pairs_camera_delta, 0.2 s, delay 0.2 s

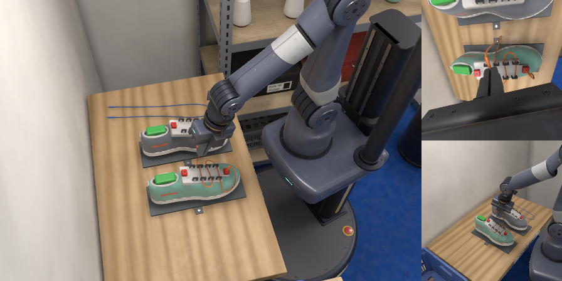R -24 29 1260, -28 59 75, 86 -19 47, 2. Base. Camera 1239, 0 -56 -83

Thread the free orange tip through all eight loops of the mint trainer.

position x=-6 y=+43 z=+14 rotation rx=-3.7 ry=+7.8 rz=+9.5 grip=-2
